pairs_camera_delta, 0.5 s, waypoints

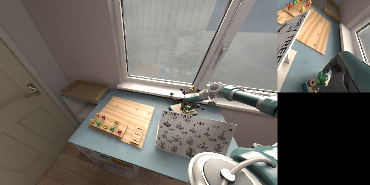R 339 111 660, 2 76 65, -86 -31 40, 12, tips 16 28 124, 15 64 125, 7 45 64, -10 43 57, -21 42 52. Base. Head -30 40. Camera 1616, 0 -77 -64

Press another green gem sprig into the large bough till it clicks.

position x=+0 y=+11 z=+9 rotation rx=-0.1 ry=+0.8 rz=+0.7 grip=-12 thumb thumb_x=+1 thumb_y=+7 thumb_z=-2 index index_x=+1 index_y=-7 index_z=-2 middle middle_x=+0 middle_y=+0 middle_z=+0 ring ring_x=+0 ring_y=-1 ring_z=-1 little little_x=+0 little_y=+0 little_z=+0 | base forward=+0 left=+0 turn_left=+0.0
